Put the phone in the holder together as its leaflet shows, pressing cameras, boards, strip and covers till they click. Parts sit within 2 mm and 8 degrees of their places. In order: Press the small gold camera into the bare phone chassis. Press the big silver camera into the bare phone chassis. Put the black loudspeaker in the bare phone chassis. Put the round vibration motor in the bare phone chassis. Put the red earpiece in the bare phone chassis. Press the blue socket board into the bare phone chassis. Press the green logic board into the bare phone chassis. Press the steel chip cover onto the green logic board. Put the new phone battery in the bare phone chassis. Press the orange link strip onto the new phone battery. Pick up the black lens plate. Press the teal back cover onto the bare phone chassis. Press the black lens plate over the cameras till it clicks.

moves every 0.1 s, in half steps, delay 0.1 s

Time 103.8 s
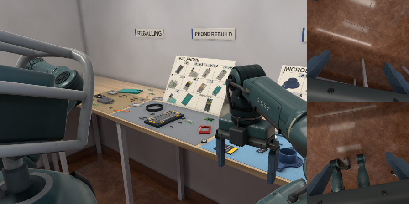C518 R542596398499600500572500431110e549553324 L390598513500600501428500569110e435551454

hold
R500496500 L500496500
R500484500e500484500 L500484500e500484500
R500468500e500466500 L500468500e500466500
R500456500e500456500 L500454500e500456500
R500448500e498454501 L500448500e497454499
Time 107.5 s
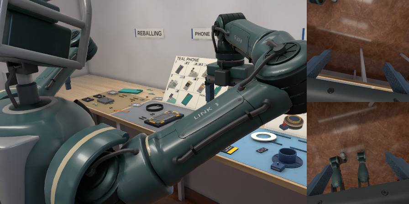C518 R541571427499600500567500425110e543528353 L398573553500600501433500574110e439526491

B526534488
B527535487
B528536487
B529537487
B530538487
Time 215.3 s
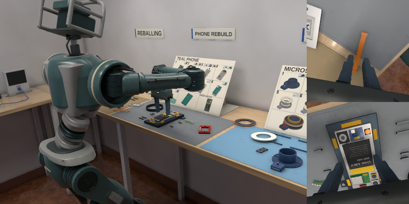C518 R502630601499600499433500574063e534571533 L443636652499600499456499410020e373571677

R549472427500492500500 L502516499e504500500
R550488424500492500500 L502506499
R545498433500492500500 L502506499500500500500
R538502446
R529500459500498500500
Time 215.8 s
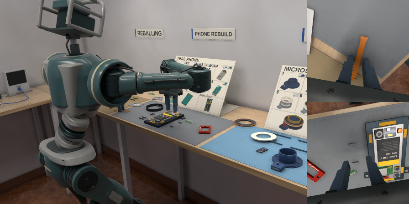C518 R514622583499600500428499569034e536567511 L443641651499600500455499410020e375572677

R516500474500498500500
R509502487
R506502495
R502500499
hold
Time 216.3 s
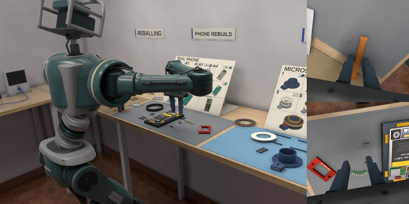C518 R518623577499600500427499568034e535567503 L443641651499600500455499410020e375572677

hold
hold
hold
R503500501
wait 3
L502502499
L500498500
hold
L500498500
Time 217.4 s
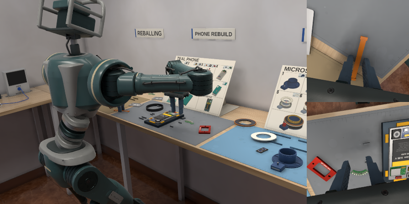C518 R518623577499600500427499568034e535567503 L443640651499600500455499410020e375572677

hold
hold
hold
L500498500
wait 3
L500500500500500500480
hold
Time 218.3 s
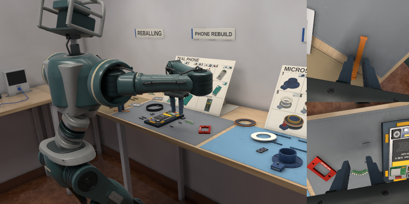C518 R518622577499600500427499568034e535567503 L443640651499600500455499410020e375572677

hold
hold
hold
hold
R514500487 L500480500
R530500470500502500500 L503458496500498500500
